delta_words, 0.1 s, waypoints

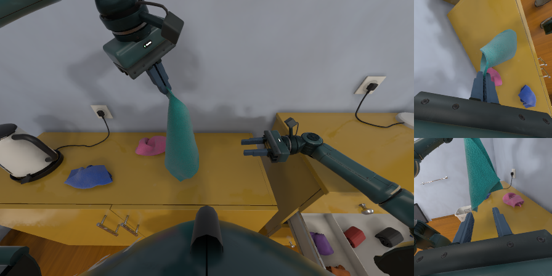R 135 350 328, -100 9 1, 1 -1 100, 39. L -104 139 330, 14 93 35, -63 35 -69, 3. Base. Head 0 43. Camera 798, 0 68 73, 100 0 0

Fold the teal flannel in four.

R left 2 up 1 tipaway 0 L left 4 away 1 cw 5 close 2 B500500500 E505500
